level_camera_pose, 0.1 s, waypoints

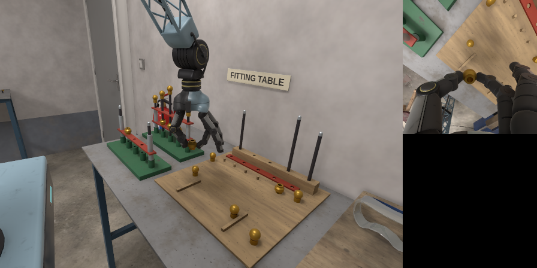R -19 288 669, 4 100 0, 99 -4 -13, 25, tips 0 -26 175, 30 95 176, 0 22 178, -30 95 176. Camera 466, 1 36 93, 100 -4 0
R495572417504600500599496487025t500500500i500500500m500500500r500500500

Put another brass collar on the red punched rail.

R486567433504600500599496488010t500511497m500483494
